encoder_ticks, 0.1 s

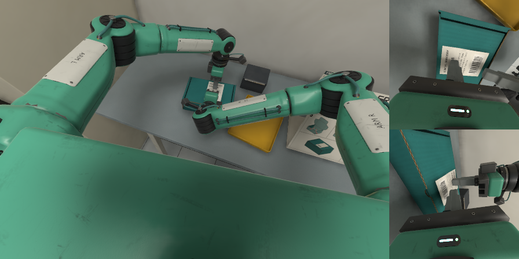R joints 74 9 -116 104 5 -93 27, 582 31 118, 91 -4 -42, 42 -2 91, 0. L joints 81 10 -103 63 95 -77 -39, 659 30 90, -14 0 -99, -99 2 14, 0. Torso joints 716. Base. Camera 116 14 687, 44 10 -89, 21 -98 0
2891,2151,724,3226,2103,985,2358,0,2968,2167,872,2768,3126,1167,1607,0,716,0,0,2048

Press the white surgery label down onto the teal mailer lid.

2898,2160,741,3174,2164,1077,2330,0,2963,2165,871,2762,3126,1171,1603,0,716,0,0,2048
